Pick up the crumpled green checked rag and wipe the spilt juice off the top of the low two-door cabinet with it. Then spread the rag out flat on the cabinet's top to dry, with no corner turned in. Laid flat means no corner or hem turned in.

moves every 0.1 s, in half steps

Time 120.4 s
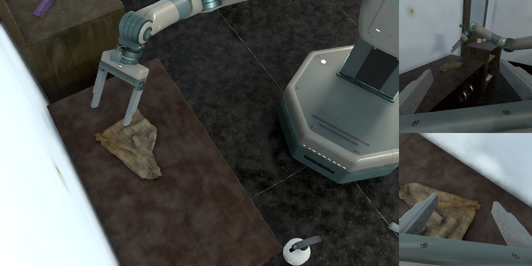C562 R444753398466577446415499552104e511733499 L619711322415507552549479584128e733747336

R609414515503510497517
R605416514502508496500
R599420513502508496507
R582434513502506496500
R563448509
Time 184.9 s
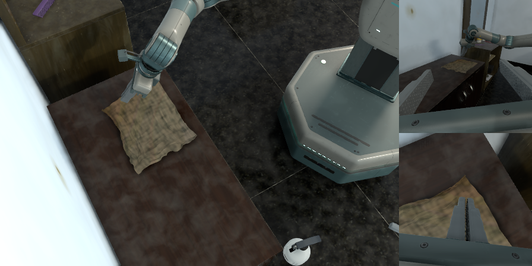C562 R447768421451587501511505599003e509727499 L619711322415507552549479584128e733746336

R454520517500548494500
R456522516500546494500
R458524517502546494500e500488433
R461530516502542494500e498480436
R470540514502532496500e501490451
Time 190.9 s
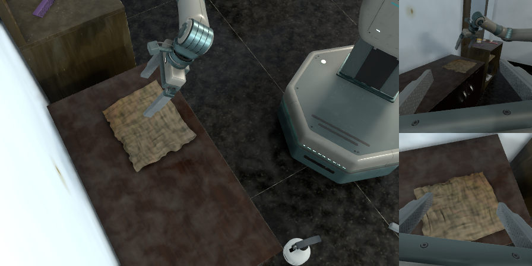C562 R468744409447584492487501599123e506712495 L619711322415507552549479584128e733747336

R558436507500462504500
R543450505500472504500
R526470505501482503500
hold
R506494502
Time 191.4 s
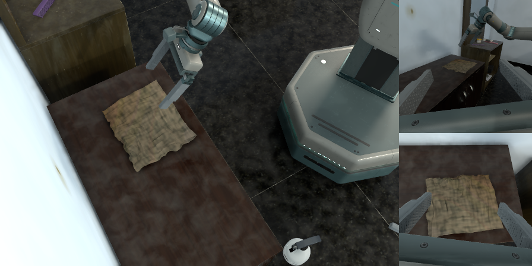C562 R476735410447583482468500595128e506709501 L619711322415507552549479584128e733746336

hold
hold
R516488509497494501500
R533476518497488503500
R559458531495480507500
R578444541496474509500
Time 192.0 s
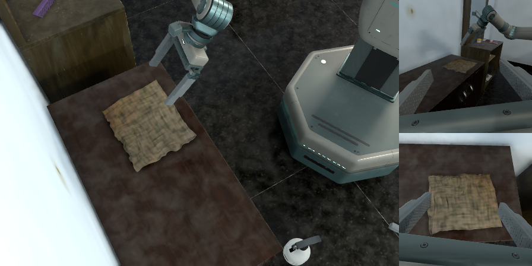C562 R479733411447582480465500593128e506708505 L619711322415507552549479584128e733746336

R588436548495468511500
R590436549495468511500
R577446543496472509500
R561460534498478506500
R537474520
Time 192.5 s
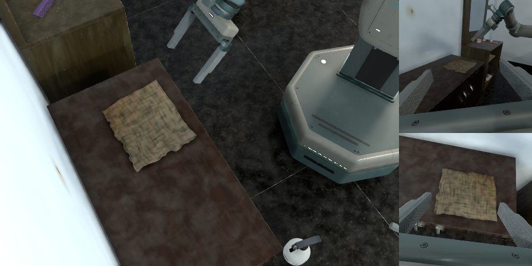C562 R496721421446577465445500584128e507703518 L619711322415507552549479584128e733747336

R520486510
hold
hold
hold
hold
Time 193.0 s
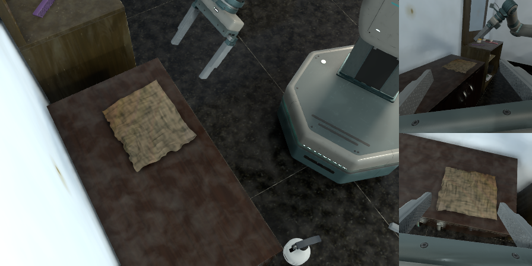C562 R499720422447577464443500582128e508702519 L619711322415507552549479584128e733746336

hold
hold
hold
hold
hold
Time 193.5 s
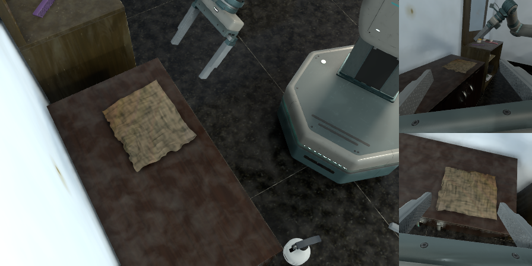C562 R498720422447577464443500582128e508702519 L619711322415507552549479584128e733746336

done
